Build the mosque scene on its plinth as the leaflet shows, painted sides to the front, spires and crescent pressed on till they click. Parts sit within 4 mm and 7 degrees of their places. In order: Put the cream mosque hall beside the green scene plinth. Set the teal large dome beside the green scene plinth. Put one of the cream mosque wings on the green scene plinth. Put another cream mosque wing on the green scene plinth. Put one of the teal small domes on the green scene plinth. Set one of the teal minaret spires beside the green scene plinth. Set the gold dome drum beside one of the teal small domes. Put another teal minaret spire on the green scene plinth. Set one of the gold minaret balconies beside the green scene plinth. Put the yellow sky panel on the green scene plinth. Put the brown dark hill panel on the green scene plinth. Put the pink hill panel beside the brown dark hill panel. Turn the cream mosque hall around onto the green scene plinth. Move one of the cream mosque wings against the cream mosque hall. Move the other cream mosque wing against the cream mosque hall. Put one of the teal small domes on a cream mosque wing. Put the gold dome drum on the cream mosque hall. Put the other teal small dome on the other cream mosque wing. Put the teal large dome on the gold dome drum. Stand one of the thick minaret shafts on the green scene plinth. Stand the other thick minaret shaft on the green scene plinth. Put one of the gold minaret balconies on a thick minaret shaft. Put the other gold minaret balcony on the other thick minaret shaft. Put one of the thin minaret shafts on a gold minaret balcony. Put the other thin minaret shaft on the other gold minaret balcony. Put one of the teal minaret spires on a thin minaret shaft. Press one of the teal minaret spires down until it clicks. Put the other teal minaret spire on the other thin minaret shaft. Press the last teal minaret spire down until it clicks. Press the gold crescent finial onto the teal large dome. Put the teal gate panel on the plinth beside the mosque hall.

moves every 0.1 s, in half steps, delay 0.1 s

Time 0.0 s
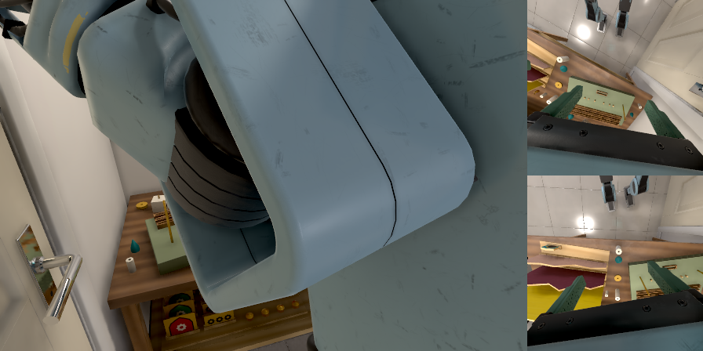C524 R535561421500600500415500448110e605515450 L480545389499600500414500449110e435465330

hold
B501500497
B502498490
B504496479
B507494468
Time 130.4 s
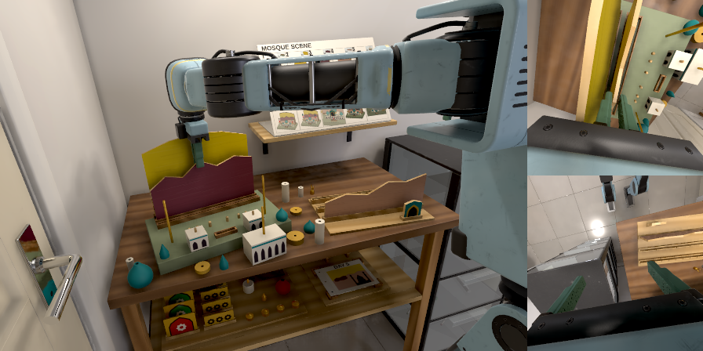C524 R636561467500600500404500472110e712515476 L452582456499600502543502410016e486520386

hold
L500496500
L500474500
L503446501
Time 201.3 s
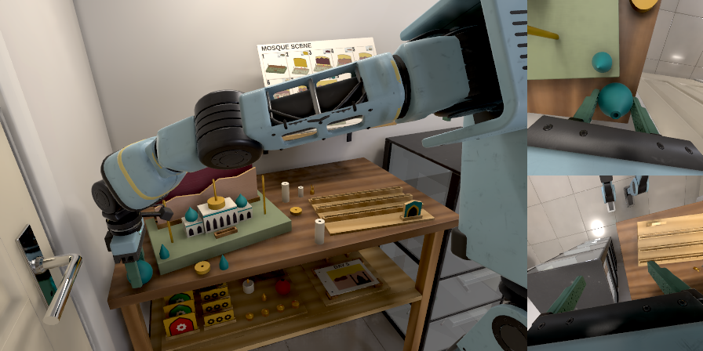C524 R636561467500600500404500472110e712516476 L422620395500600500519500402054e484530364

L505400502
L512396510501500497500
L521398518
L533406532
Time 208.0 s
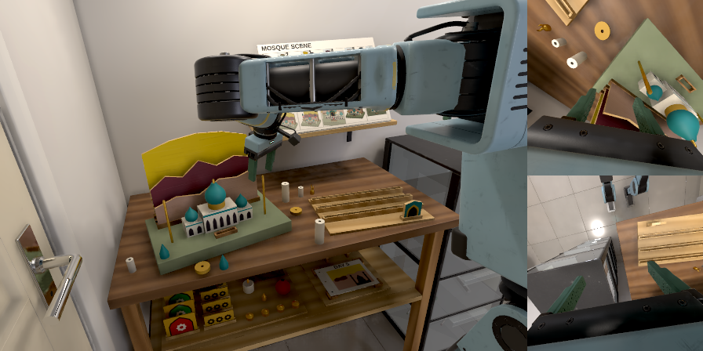C524 R636561467500600500404500472110e712516477 L496596465485597521432505427062e485521381

L550540557505534509500e519512558
L551540559506534508500e522512559
L550536557506534508500
L542534546504530507500
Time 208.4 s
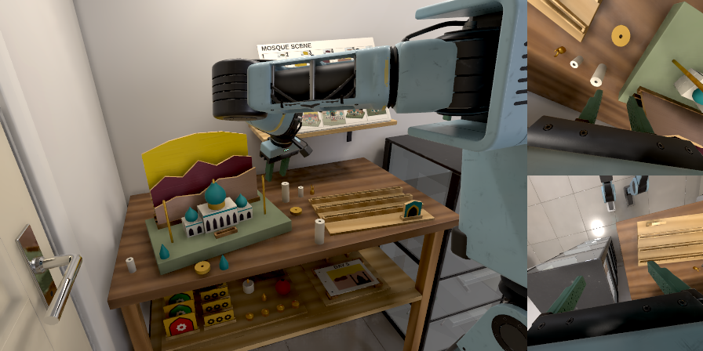C524 R636561467500600500404500472110e712515476 L506603476485595527417502445044e488523391

L533524537504522507500
L519514519502512504500
L505504506
hold
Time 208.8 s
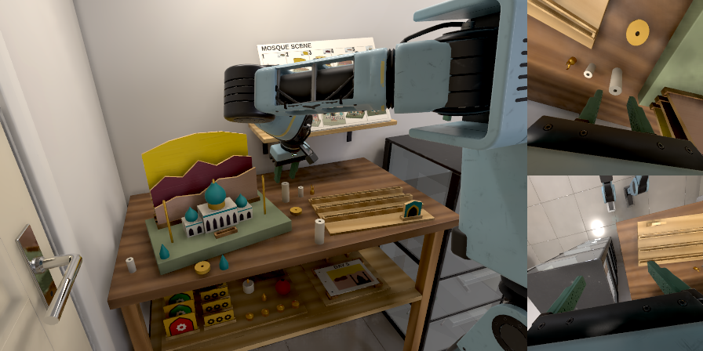C524 R636561467500600500404500472110e712515476 L512608482485594531410500457044e492526399

hold
L500522500
L501542502503500501500
L501544502
L500530500
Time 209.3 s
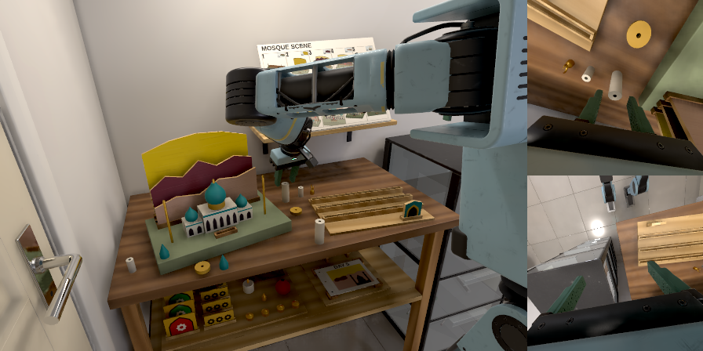C524 R636561467500600500404500472110e712516476 L512613482485594532410500457044e493529400

L500518500
L500510500
L500504500
L500502500
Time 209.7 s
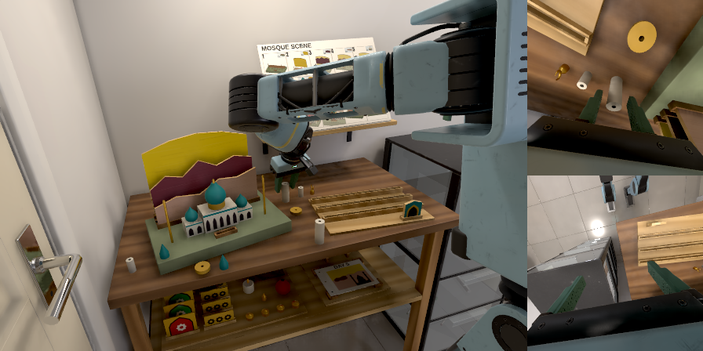C524 R636561467500600500404500472110e712515476 L512617483485594532410500457044e494531401

L500500500500500500460
L500500500500500500460
L500500500500500500460
L500500500500500500470
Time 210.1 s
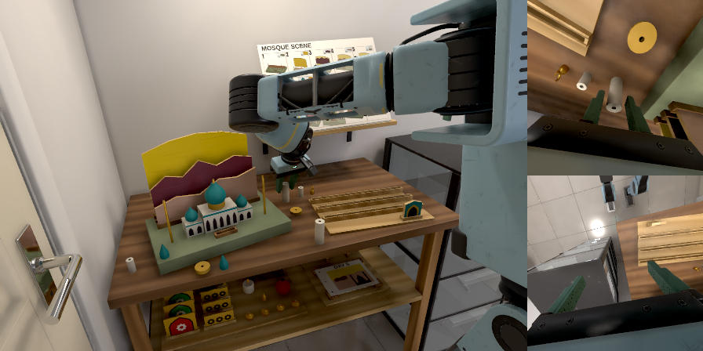C524 R636561467500600500404500472110e712515476 L512617483485594532410500456024e494531401

hold
hold
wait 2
L497474495
L493446486
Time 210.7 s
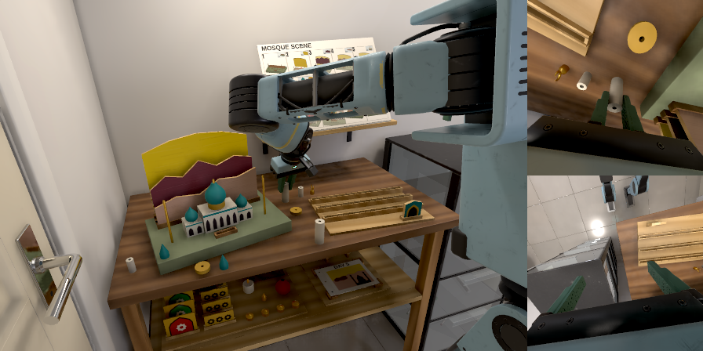C524 R636561467500600500404500472110e712516476 L512615482485594532410500457023e493530400

L485426472
L479422457
L476420450
L475420448
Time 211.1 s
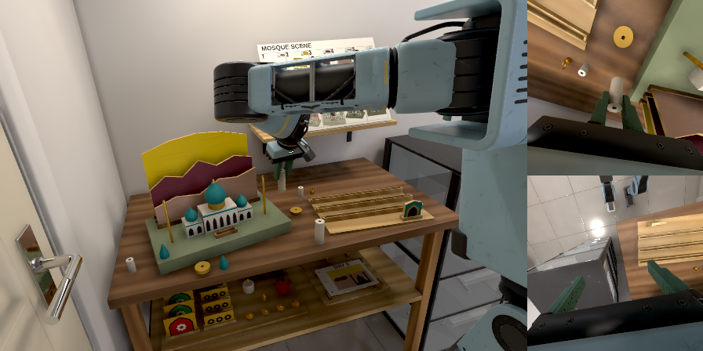C524 R636561467500600500404500472110e712515476 L508601475485593532410500457023e489524392

L474420446
L474420446497500499500e482466432
L473422444
L472426442
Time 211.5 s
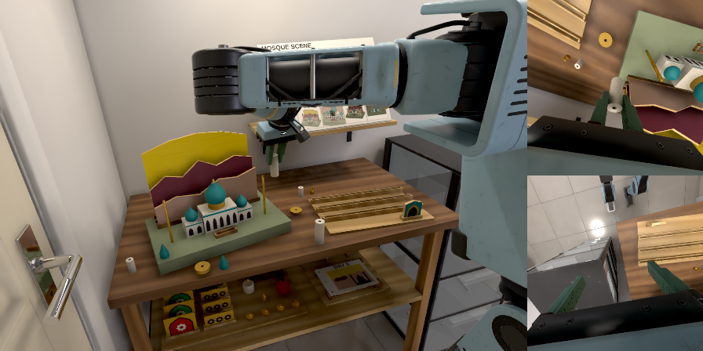C524 R636561467500600500404500472110e712516476 L503583464485594532410500457023e484517377

L470438439
L470460439
L478494453
L486520473
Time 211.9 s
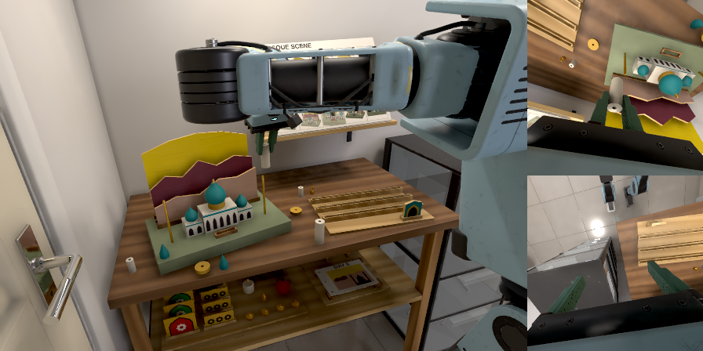C524 R636561467500600500404500472110e712516477 L496573449485594531410500456023e483515358

L494522489
hold
hold
L500500500
hold
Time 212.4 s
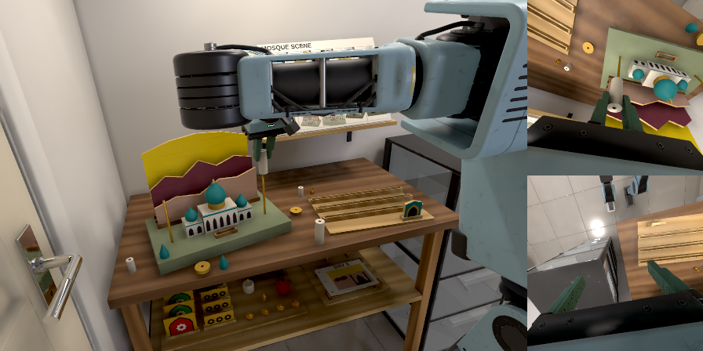C524 R636561467500600500404500472110e712516477 L495575448485594531410500456023e483516356

L498504501
L497508499
L497508499
L497508499
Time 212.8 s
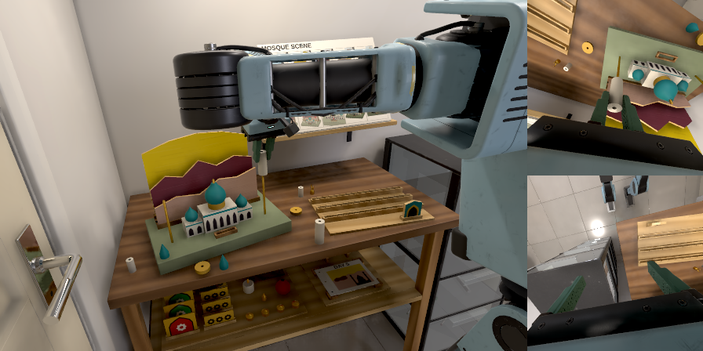C524 R636561467500600500404500472110e712516477 L495577448485594531410500457023e483516356

L500508500
L500508500
L500506500
L500508500
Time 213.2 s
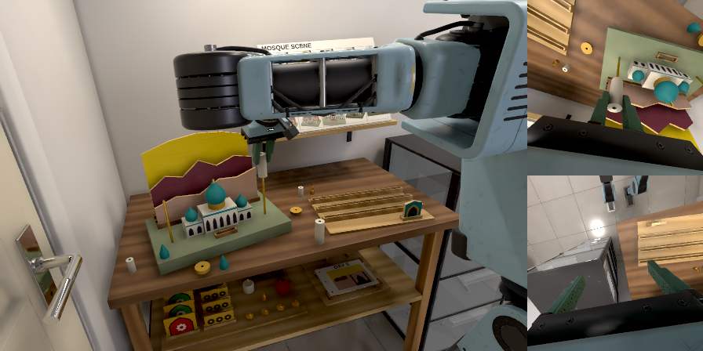C524 R636561467500600500404500472110e712516477 L495578448485594531410500457023e483517356

L500508500
L500506500
hold
hold
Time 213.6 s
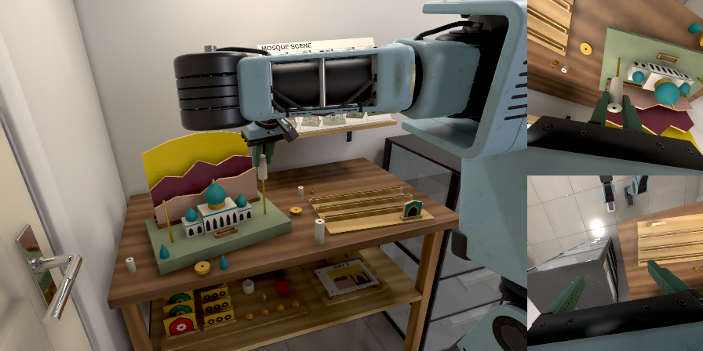C524 R636561467500600500404500472110e712516477 L495579448485594531410500456023e483517357

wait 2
L499540498
L499580498
L499600498
L500598500
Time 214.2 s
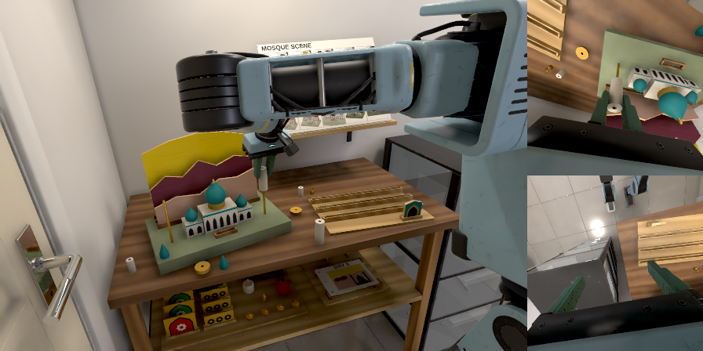C524 R636561467500600500404500472110e712516477 L495591448485594531410500457023e483518358

L499582498e502512529
L499562498
L499536498
L499520498
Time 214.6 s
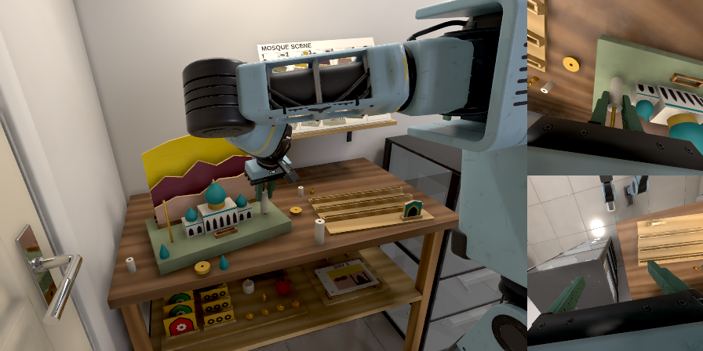C524 R636561467500600500404500472110e712515476 L495607448485594531410500457023e483522364

hold
L499502498
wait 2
L499500498498500501513
hold
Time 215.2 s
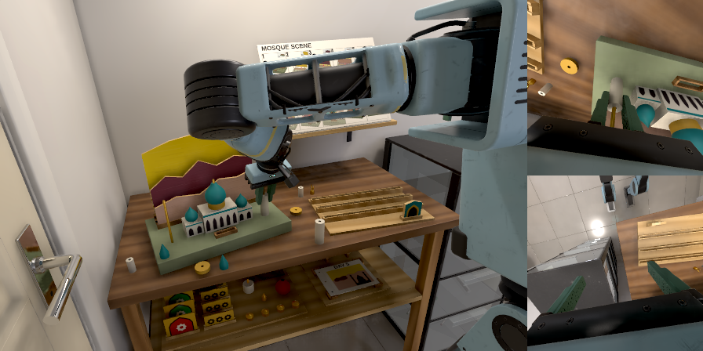C524 R636561467500600500404500472110e712516476 L495608448485594531410500457023e483522364

hold
hold
L501486502
L501460502
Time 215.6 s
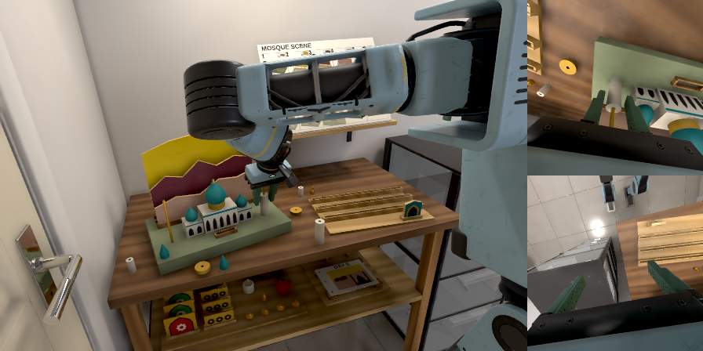C524 R636561467500600500404500472110e712516476 L495608448485594530410499457036e483522364

L501432502
L501414502
L500406500499496498500
L502402499496494497500
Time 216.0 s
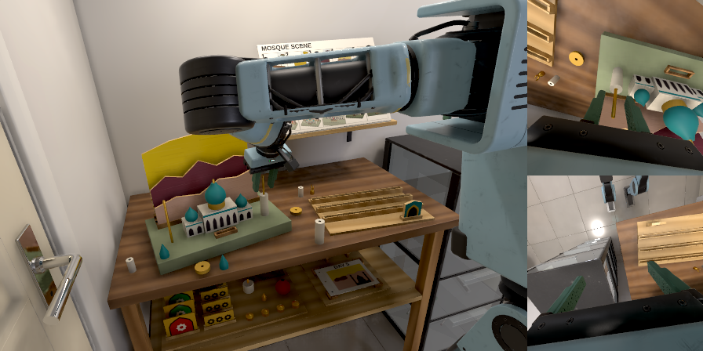C524 R636561467500600500404500472110e712515476 L495592448485594531410500456036e483518359

L511416492493488495500
L530444480491482491500
L547486469488476490500
L556532461485476490500
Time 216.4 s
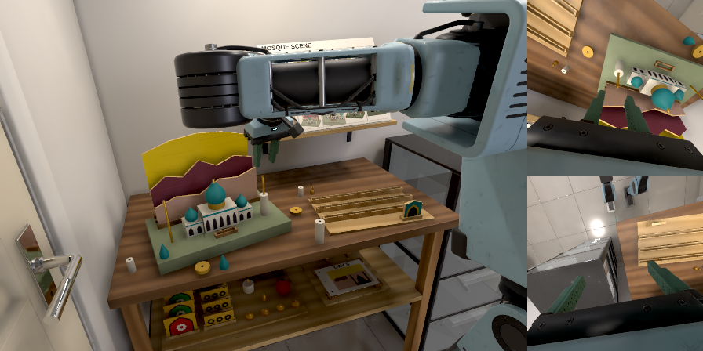C524 R636561467500600500404500472110e712515476 L498578446486596526414501449036e483516358

L564562457485476490500
L565570457487476489500
L565568457487476489500e500510521
L565568457487476489500e502510529
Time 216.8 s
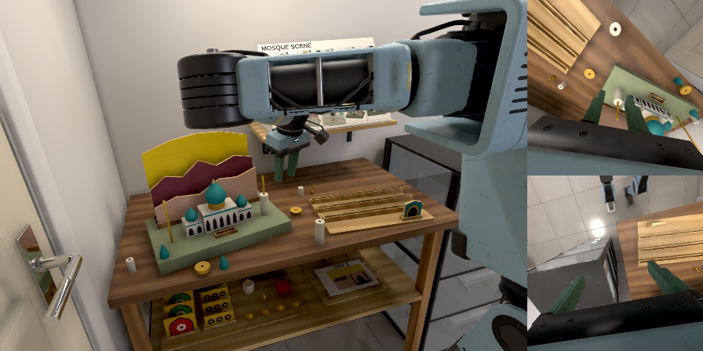C524 R636561467500600500404500472110e712515476 L513590436491599512427502432036e483519362

L563566460488478490509e501512531
L559562462488478490500
L550552467491480491500
L540540472492486493500
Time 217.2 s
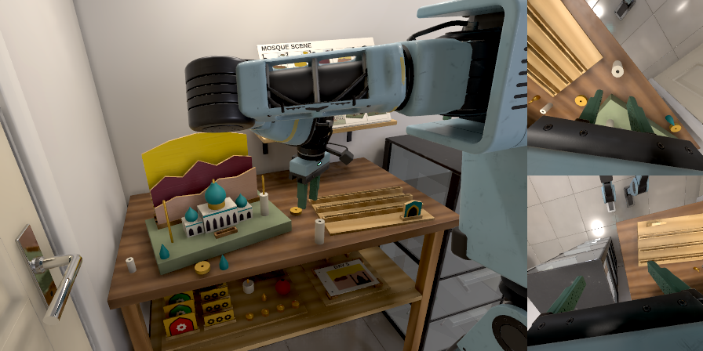C524 R636561467500600500404500472110e712516476 L526604427496600502439500420045e483522369

L526528482495492496500
L510512493
hold
L500500500499500498500
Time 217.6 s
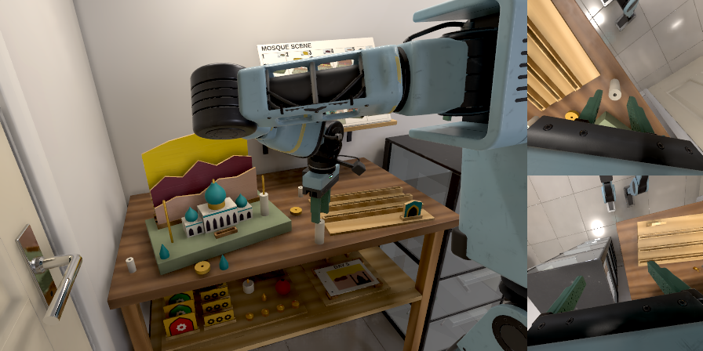C524 R636561467500600500404500472110e712516476 L530609424499600500444499417045e483524371

hold
hold
L498518501
L498538501503500501500
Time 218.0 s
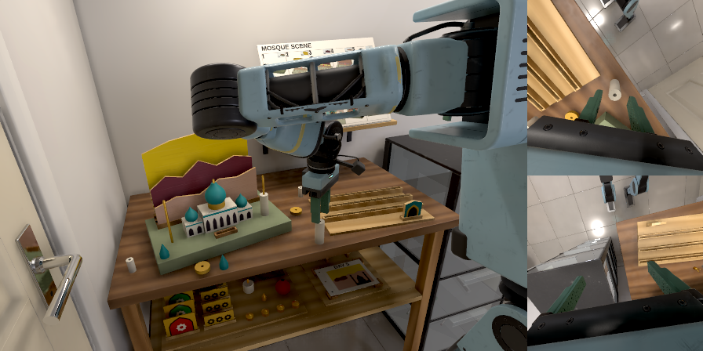C524 R636561467500600500404500472110e712516476 L530609424500600499444499417045e483524371

L500540500
L500530500
L500518500
L500510500
